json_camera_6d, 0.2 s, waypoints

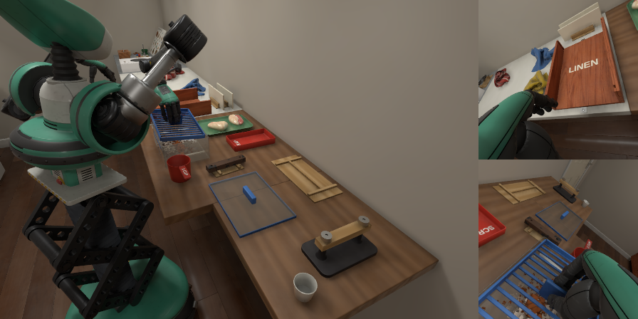R -252 -164 1046, 9 81 58, 58 43 -69, 1, tips 15 37 124, 20 53 126, 5 51 125, -13 48 121, -27 49 110. L -650 -357 1244, 0 85 53, -58 43 -69, 96, tips 15 12 123, 21 -106 124, 4 -106 125, -13 -107 122, -28 -104 102. Base. Camera 560, 0 -85 -53
{"right": {"position": [-0.252, -0.164, 1.046], "rotation": [0.813, -0.395, 0.428, 0.576, 0.434, -0.693], "gripper": 0.001, "thumb": [0.015, 0.037, 0.124], "index": [0.020, 0.053, 0.126], "middle": [0.005, 0.051, 0.125], "ring": [-0.013, 0.048, 0.121], "little": [-0.027, 0.049, 0.110]}, "left": {"position": [-0.650, -0.357, 1.244], "rotation": [0.814, 0.309, -0.492, -0.581, 0.429, -0.692], "gripper": 0.096, "thumb": [0.015, 0.012, 0.123], "index": [0.021, -0.106, 0.124], "middle": [0.004, -0.106, 0.125], "ring": [-0.013, -0.107, 0.122], "little": [-0.028, -0.104, 0.102]}, "base": [0.000, 0.000, 0.000]}

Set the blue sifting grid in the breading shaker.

{"right": {"position": [-0.244, -0.157, 1.046], "rotation": [0.813, -0.396, 0.426, 0.575, 0.434, -0.694], "gripper": 0.000, "thumb": [0.016, 0.056, 0.116], "index": [0.019, 0.038, 0.120], "middle": [0.005, 0.049, 0.123], "ring": [-0.012, 0.045, 0.120], "little": [-0.028, 0.050, 0.109]}, "left": {"position": [-0.650, -0.357, 1.244], "rotation": [0.814, 0.309, -0.491, -0.581, 0.429, -0.692], "gripper": 0.096, "thumb": [0.015, 0.012, 0.123], "index": [0.021, -0.106, 0.124], "middle": [0.004, -0.106, 0.125], "ring": [-0.013, -0.107, 0.122], "little": [-0.028, -0.104, 0.102]}, "base": [0.000, 0.000, 0.000]}
